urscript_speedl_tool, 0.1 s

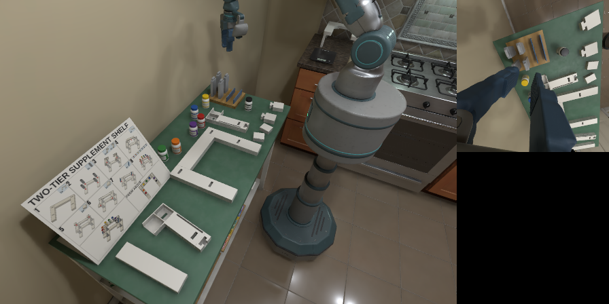R 24 526 1241, 0 100 -1, 51 0 -86, 26. Base. Camera 844, 3 72 69, 100 -4 0

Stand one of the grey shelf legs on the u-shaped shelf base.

speedl(in_tool([-0.060, -0.062, 0.145, -0.03, 0.00, -0.78]), a=5)
rq_move(180)
set_base([0.000, 0.000, 0.00])
